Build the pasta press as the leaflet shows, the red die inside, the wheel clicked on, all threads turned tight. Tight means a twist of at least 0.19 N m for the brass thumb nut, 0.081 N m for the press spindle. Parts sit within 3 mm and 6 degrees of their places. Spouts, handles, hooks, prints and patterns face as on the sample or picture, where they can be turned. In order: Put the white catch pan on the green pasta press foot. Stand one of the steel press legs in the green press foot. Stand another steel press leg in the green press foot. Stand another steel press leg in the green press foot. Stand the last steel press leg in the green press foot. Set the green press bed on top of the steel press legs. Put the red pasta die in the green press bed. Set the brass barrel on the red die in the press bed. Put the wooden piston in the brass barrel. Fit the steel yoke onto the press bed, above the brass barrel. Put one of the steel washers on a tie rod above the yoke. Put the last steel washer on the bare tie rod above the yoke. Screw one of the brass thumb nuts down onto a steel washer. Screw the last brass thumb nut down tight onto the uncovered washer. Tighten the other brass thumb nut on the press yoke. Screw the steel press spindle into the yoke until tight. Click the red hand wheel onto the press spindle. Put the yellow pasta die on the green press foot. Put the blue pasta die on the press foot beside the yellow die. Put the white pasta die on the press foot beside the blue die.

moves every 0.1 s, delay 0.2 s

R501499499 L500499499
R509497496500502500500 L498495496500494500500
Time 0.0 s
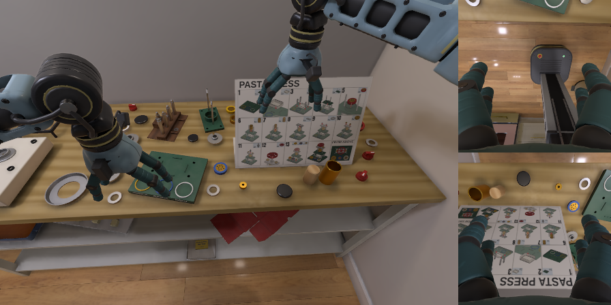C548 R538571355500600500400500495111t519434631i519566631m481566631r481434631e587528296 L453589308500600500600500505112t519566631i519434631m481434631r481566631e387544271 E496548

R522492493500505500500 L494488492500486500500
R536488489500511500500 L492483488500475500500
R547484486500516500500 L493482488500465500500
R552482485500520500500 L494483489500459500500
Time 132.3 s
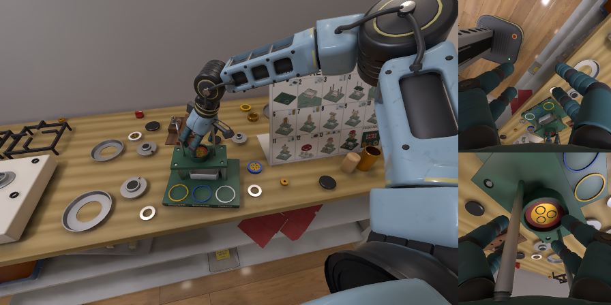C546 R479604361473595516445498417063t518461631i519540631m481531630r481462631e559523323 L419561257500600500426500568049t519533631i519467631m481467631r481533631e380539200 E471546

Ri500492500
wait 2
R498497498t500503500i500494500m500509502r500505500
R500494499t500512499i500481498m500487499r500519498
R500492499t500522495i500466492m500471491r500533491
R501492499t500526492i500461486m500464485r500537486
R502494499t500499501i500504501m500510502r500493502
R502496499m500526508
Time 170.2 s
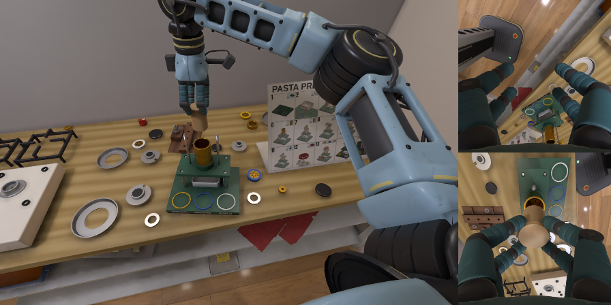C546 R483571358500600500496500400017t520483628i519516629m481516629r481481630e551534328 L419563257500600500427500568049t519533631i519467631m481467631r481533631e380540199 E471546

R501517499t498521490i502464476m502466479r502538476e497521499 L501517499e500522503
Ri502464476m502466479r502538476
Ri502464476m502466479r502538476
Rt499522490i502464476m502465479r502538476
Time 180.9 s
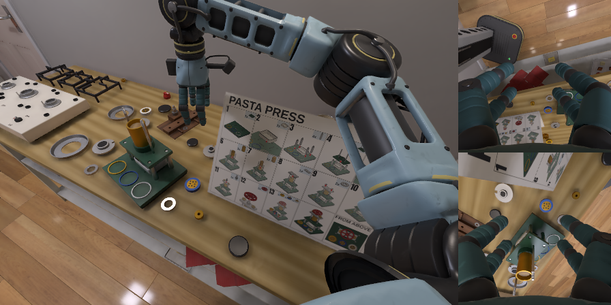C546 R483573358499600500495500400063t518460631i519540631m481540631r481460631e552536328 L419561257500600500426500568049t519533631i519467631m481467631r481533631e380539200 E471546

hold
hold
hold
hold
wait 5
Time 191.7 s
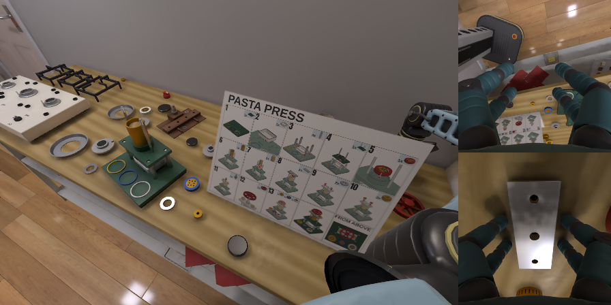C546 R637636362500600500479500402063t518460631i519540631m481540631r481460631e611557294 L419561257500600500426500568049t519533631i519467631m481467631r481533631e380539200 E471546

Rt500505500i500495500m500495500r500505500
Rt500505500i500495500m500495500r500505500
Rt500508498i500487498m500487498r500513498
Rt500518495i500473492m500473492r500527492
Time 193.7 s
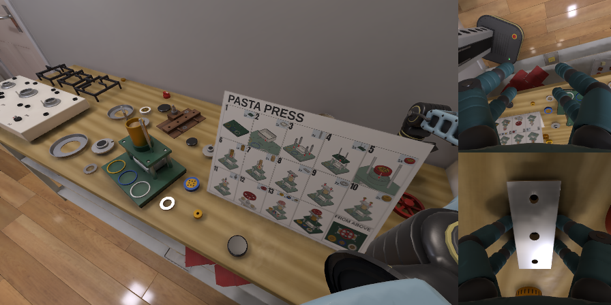C546 R637637362500600500479500402046t518468630i519531631m481531631r481468631e611557294 L418561257500600500427500568049t519533631i519467631m481467631r481533631e380539200 E471546

R496466492500501500500
R493455488500503500500
R492445484500505500500
R492439483500506500500e509499475
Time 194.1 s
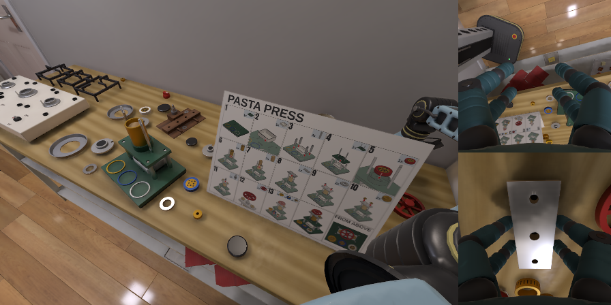C546 R635628360500600500478500402046t518468630i519531631m481531631r481468631e614557288 L418561257500600500426500568049t519533631i519467631m481467631r481533631e379539199 E471546

R492432482500506500500e507501478
R491431482500506500500
R491432481500506500500
R491434481500506500500
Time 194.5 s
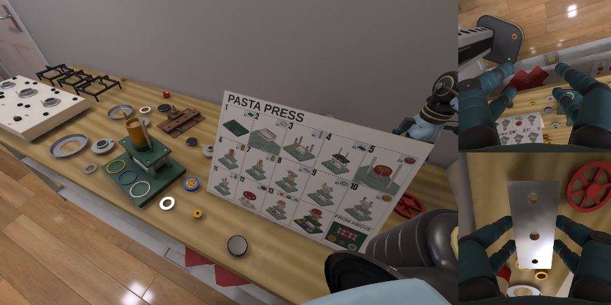C546 R633606355500600501471501404046t518468630i519531631m481531631r481468631e617556279 L418561257500600500427500568049t519533631i519467631m481467631r481533631e379539200 E471546

R491434481499506501500e502487494 Le500500502
R490435481499506501500e501481496 Le500500502
R486435481499506501500e500476495 Le500500501
R482437480499506500500e499475495
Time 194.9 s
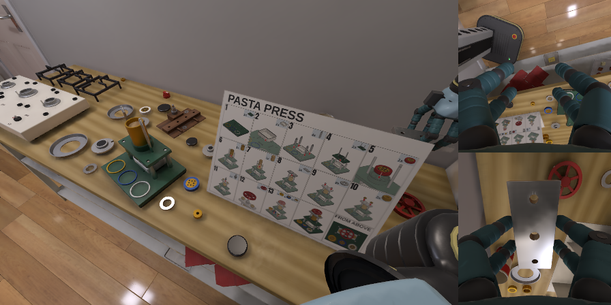C546 R630584349500600501464501407046t518468630i519531631m481531631r481468631e618553276 L418561257500600500426500568049t519533631i519467631m481467631r481533631e379539200 E471546

R472443478500506500500e499471489
R462451477500506500500e498468483
R451464476500505501500e497466478
R443475476499505501500e495465476
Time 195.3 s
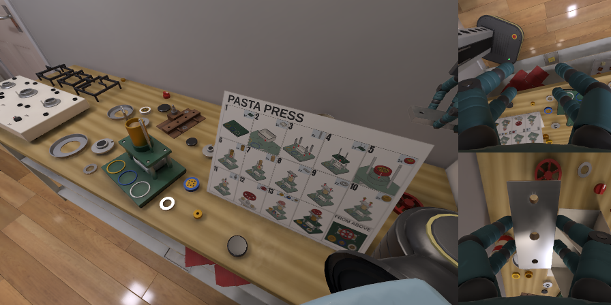C546 R622565342501600501457501410046t518468630i519531631m481531631r481468631e617543272 L418561257500600500427500568049t519533631i519467631m481467631r481533631e379539200 E471546

R438486477499506501500e493465475
R436494478499506501500e489462476
R435498478499506502500e486462479
R435499478499506502500e487469485
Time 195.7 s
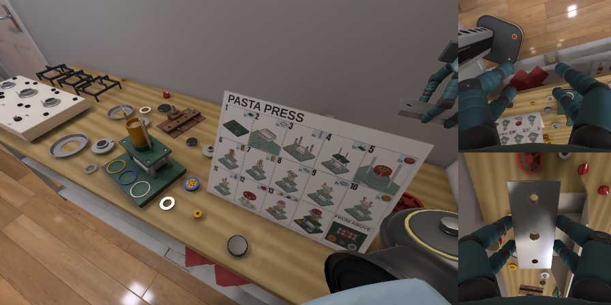C546 R603559335502600501451502413046t518468630i519531631m481531631r481468631e615531264 L418561257500600500426500568049t519533631i519467631m481467631r481533631e380539200 E471546

R435498478500506502500
R435498479500506502500
R436500479500506502500
R437504479499506502500
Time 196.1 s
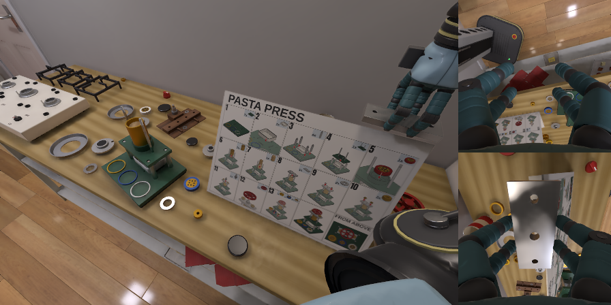C546 R581559328502600501445502416046t518468630i519531631m481531631r481468631e612522261 L419561258500600500426500568049t519533631i519467631m481467631r481533631e380539201 E471546

R442514480499506502500e497494515
R451522482499505502500e500501519
R468519488
R484510493
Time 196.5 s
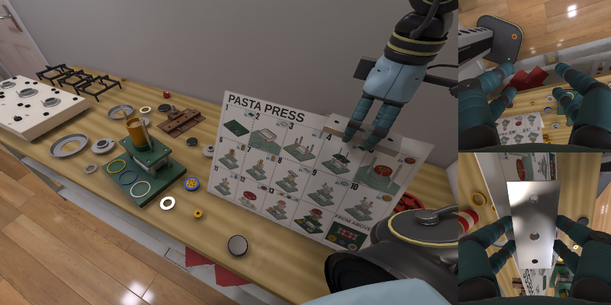C546 R561564322502600500440502420046t518468630i519531631m481531631r481468631e611520265 L419561257500600500427500568049t519533631i519467631m481467631r481533631e380539200 E471546

R495502497
hold
hold
hold
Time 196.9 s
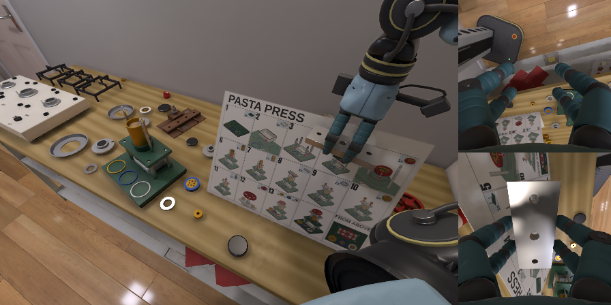C546 R557567321501600500439500421046t518468630i519531631m481531631r481468631e611520267 L419561257500600500426500568049t519533631i519467631m481467631r481533631e380539200 E471546

B503503500
B508508500
B514514500
B520519500
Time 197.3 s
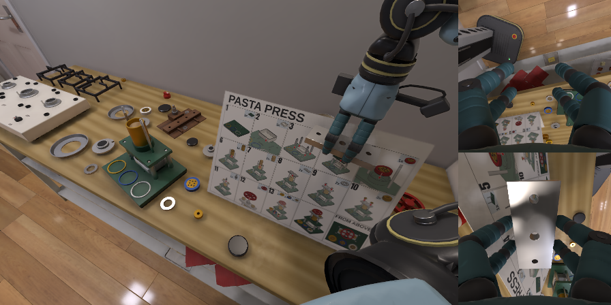C546 R556567321500600500439500421046t518468630i519531631m481531631r481468631e609521268 L418561258500600500426500568049t519533631i519467631m481467631r481533631e379539201 E471546

B525525500
B530530500
B535535500
B539539500
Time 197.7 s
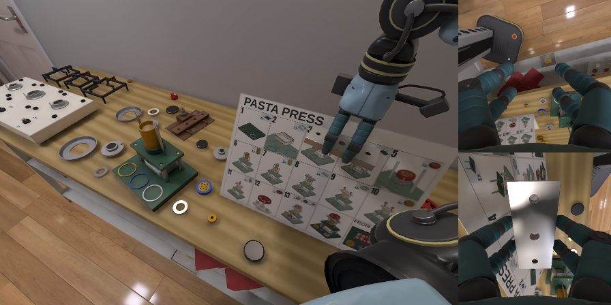C546 R556567321500600500439500421046t518468630i519531631m481531631r481468631e610520268 L418561257500600500426500568049t519533631i519467631m481467631r481533631e379539200 E471546

B543542500
B546545500
B549548500
B551550500
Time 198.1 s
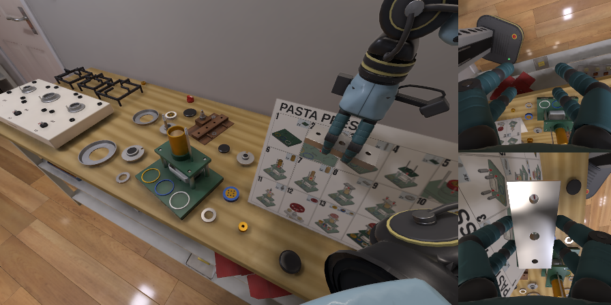C546 R557567321500600500439500421046t518468630i519531631m481531631r481468631e610521268 L418561257500600500426500568049t519533631i519467631m481467631r481533631e379539200 E471546

B552551500
B552552500
B552552500
B551551500
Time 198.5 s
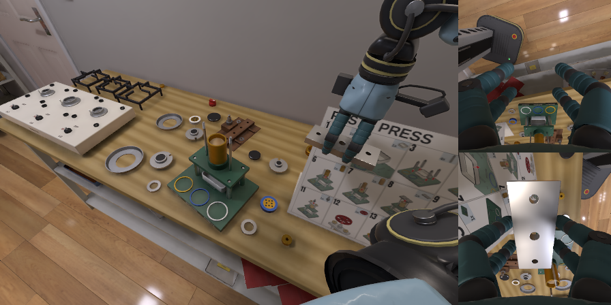C546 R557567321500600500439500421046t518468630i519531631m481531631r481468631e611521267 L419561257500600500427500568049t519533631i519467631m481467631r481533631e380539200 E471546

B550549500
B548547500
B546544500
B542541500
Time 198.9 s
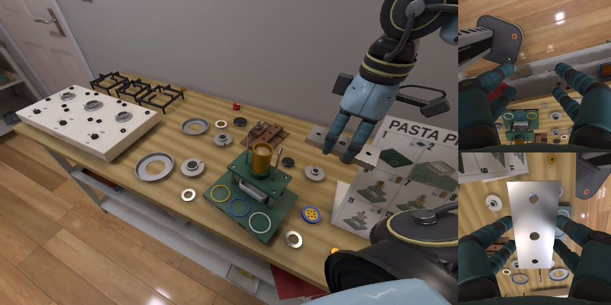C546 R557567321500600500439500421046t518468630i519531631m481531631r481468631e611521267 L419561257500600500426500568049t519533631i519467631m481467631r481533631e380539200 E471546

B538538500
B533534500
B529529500
B524523500
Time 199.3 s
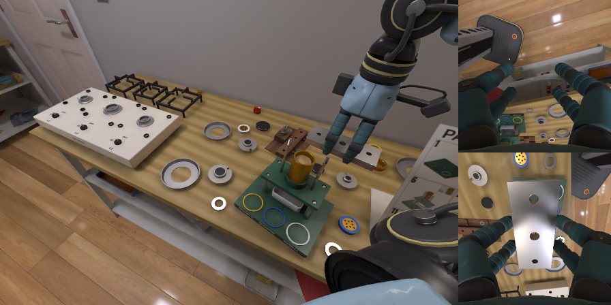C546 R557567321500600500439500421046t518468630i519531631m481531631r481468631e612521267 L419561257500600500426500568049t519533631i519467631m481467631r481533631e381539200 E471546

B519518500
B513512500
B507507500
hold
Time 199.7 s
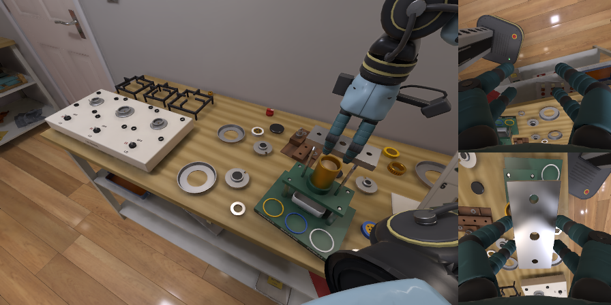C546 R557567321500600500439500421046t518468630i519531631m481531631r481468631e612521267 L419562257500600500426500568049t519533631i519467631m481467631r481533631e381539200 E471546

hold
hold
hold
hold
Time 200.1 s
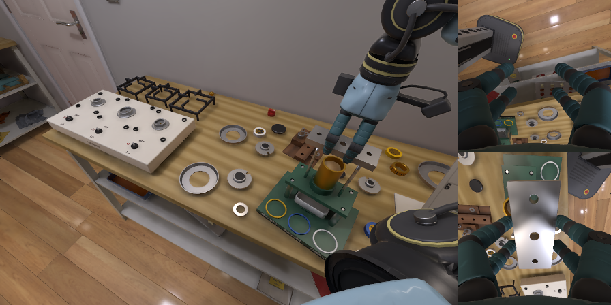C546 R557567321500600500439500421046t518468630i519531631m481531631r481468631e610521267 L419561257500600500427500568049t519533631i519467631m481467631r481533631e379539200 E471546

hold
hold
hold
hold
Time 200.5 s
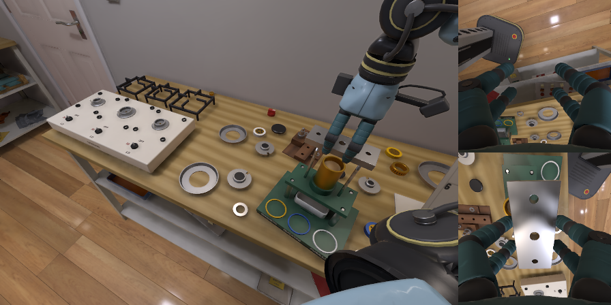C546 R557567321500600500439500421046t518468630i519531631m481531631r481468631e611521267 L419561257500600500427500568049t519533631i519467631m481467631r481533631e380539200 E471546

hold
hold
R501505499500501500500
R502513499500503500500
R504519498
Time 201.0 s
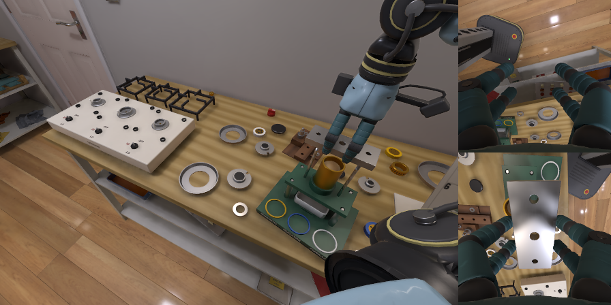C546 R557567321500600500439500421046t518468630i519531631m481531631r481468631e611521267 L419561257500600500426500568049t519533631i519467631m481467631r481533631e380539200 E471546

R504518499501503500500
R502511498
hold
R500499498500501500500
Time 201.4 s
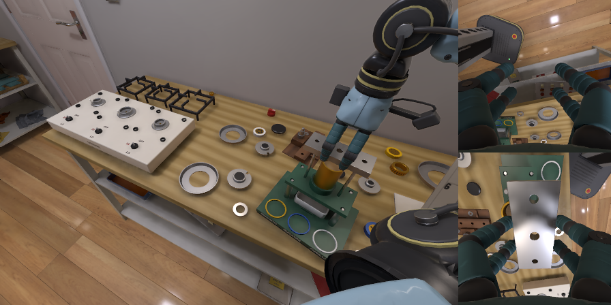C546 R558574321500600500436500423046t518468630i519531631m481531631r481468631e611521266 L419561257500600500427500568049t519533631i519467631m481467631r481533631e380539200 E471546

hold
hold
hold
hold
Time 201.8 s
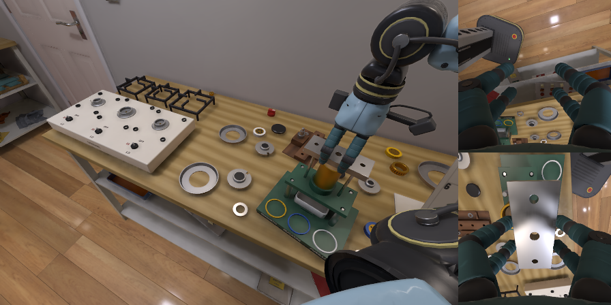C546 R558575321500600500435500424046t518468630i519531631m481531631r481468631e611521266 L419561257500600500426500568049t519533631i519467631m481467631r481533631e380539200 E471546

hold
R500498498
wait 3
R506498506
R512499513
R516500518
R517501518
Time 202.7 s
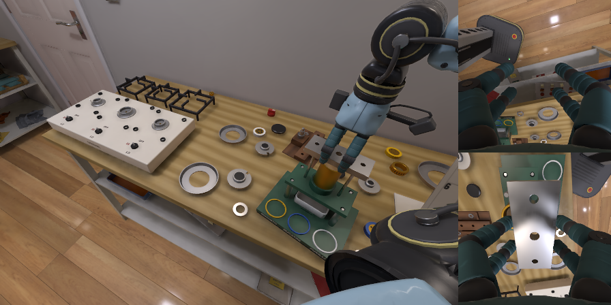C546 R560575323500600500435500424046t518468630i519531631m481531631r481468631e611521266 L419561257500600500427500568049t519533631i519467631m481467631r481533631e380539200 E471546

R512501512
R506502506
R501502500
R499502498
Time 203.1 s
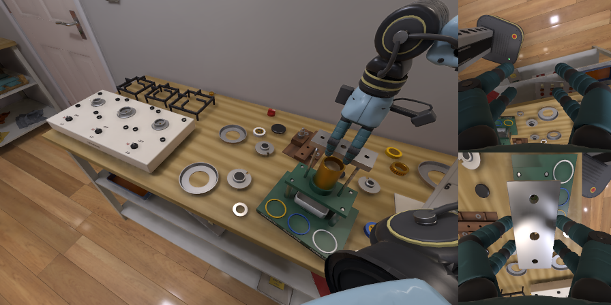C546 R564577328500600500435499424046t518468630i519531631m481531631r481468631e611522267 L419561257500600500426500568049t519533631i519467631m481467631r481533631e380539200 E471546

R499503498
R500504499
hold
R500500498
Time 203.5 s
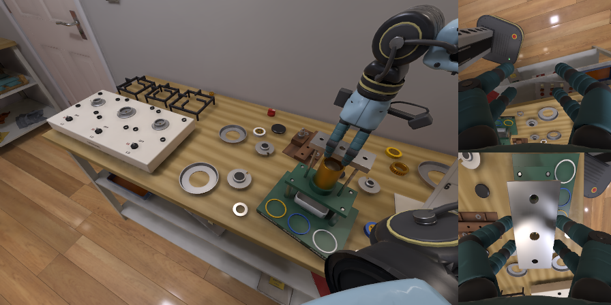C546 R564579328500600500435500424046t518468630i519531631m481531631r481468631e611522268 L419561257500600500426500568049t519533631i519467631m481467631r481533631e380539200 E471546

hold
hold
hold
R500503499
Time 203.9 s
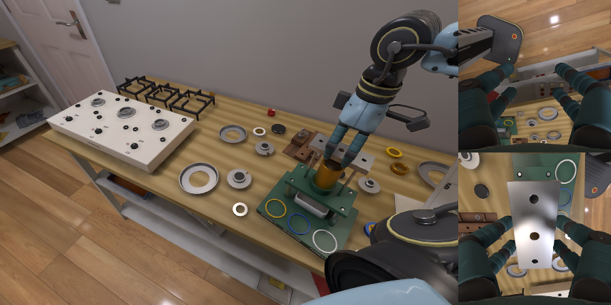C546 R564579328500600500435500424046t518468630i519531631m481531631r481468631e611522268 L419561257500600500427500568049t519533631i519467631m481467631r481533631e380539200 E471546

R500509499
R500514499
R500515498
R500512498
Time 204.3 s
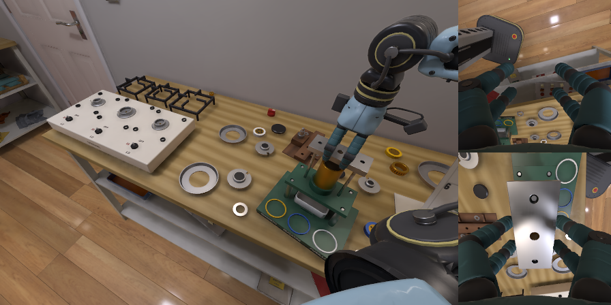C546 R564583328500600500435500424046t518468630i519531631m481531631r481468631e611522268 L419561257500600500427500568049t519533631i519467631m481467631r481533631e380539200 E471546

R500510498t500508499i500486497m500486497r500513497
Rt500503500i500495499m500495499r500505499
Rt500499500i500501500m500501500r500499500
Rt500497500i500503500m500503500r500497500
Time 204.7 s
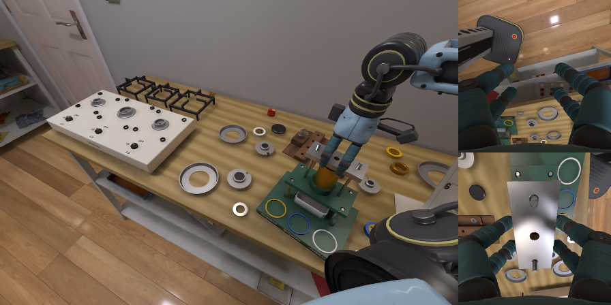C546 R564587328500600500435500424047t518468631i519531631m481532631r481468631e611522269 L419561257500600500426500568049t519533631i519467631m481467631r481533631e380539200 E471546

Rt500495500i500505500m500505500r500495500
Rt500494500i500507500m500507500r500494500
Ri500505500m500505500
Rt500498500
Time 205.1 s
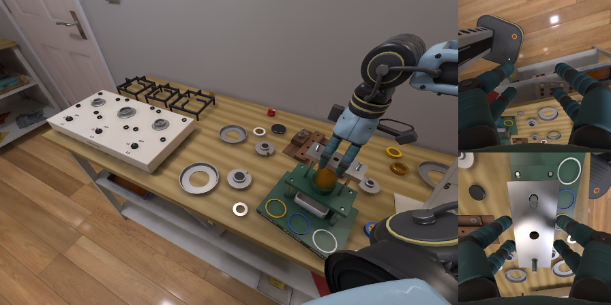C546 R564587328500600500435500424057t518463631i519536631m481536631r481463631e612522269 L419561257500600500426500568049t519533631i519467631m481467631r481533631e380539200 E471546

Rr500499500
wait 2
R500497498 L500497498
R500491498e501492500 L500491499e500491500
R500482499e501483501 L500481499e500482500
R500474499e500475501 L501473499e500474500
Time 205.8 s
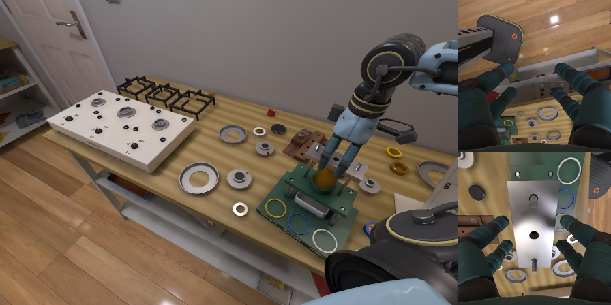C546 R564586328500600500435500424062t518461631i519539631m481539631r481461631e612522269 L419561257500600500427500568049t519533631i519467631m481467631r481533631e380539201 E471546

R501470499e500473500 L501470498e500472501
R501471499e500473500 L500472498e500473500
R500476499e500475501 L500477499e500476499
R500486499e500483501 L500487499e500484499
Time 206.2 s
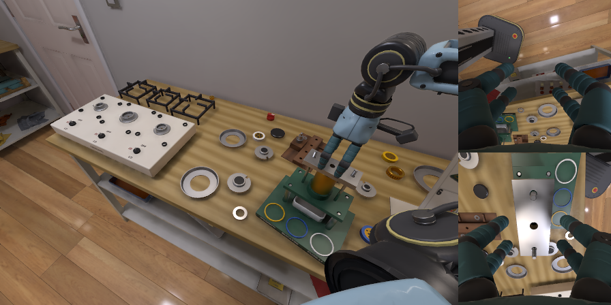C546 R564586328500600500435500424062t518461631i519539631m481539631r481461631e612521269 L419560257500600500426500568049t519533631i519467631m481467631r481533631e380538201 E471546

hold
hold
hold
R507501513500500499500t500505500i500495500m500495500r500505500
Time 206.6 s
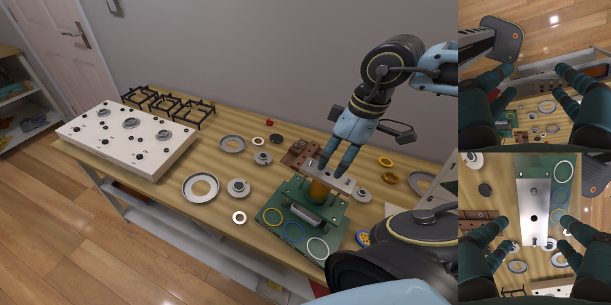C546 R564587328500600500435500424062t518461631i519539631m481539631r481461631e612523269 L419562258500600500426500568049t519533631i519467631m481467631r481533631e380540200 E471546

R515504529t500512500i500488500m500488500r500512500
R523507545501500498500t500512500i500488500m500488500r500512500
R528509554501500497500t500512500i500488500m500488500r500512500
R530509559501500496500t500512500i500488500m500488500r500512500
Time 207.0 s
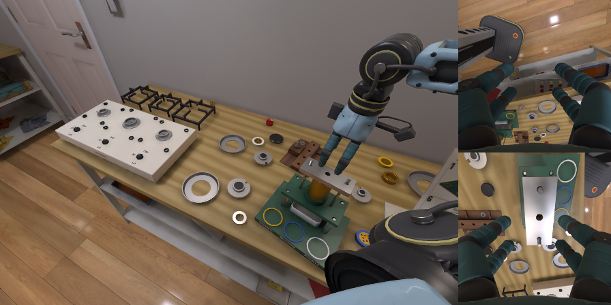C546 R567588334501600500435500424047t518469631i519532631m481532631r481468631e612524275 L419562258500600500426500568049t519533631i519467631m481467631r481533631e380539201 E471546

R530509560501500495500t500512500i500488500m500488500r500512500
R530510560502500495500t500511500i500488500m500488500r500512500
R529511559502500496500t500503499i500495499m500495499r500505499
R526516553502500496500t500513495i500480492m500480492r500520492e492560540
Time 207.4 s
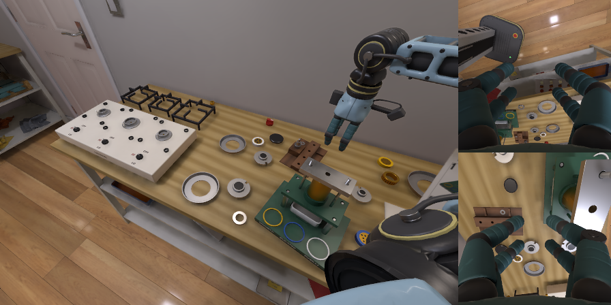C546 R577591354505600499435502424019t518483631i519518631m481518631r481481631e610532289 L419562257500600500426500568049t519533631i519467631m481467631r481533631e380539200 E471546

R526521545502501496500t500503499i500495498m500495498r500505498e488587537
R523531537t500512495i500482491m500481491r500519491e481587532
R517542531501501496500t500496502i500505503m500504503r500496503
R510554524501500495500t500501500i500498500m500497499r500503499
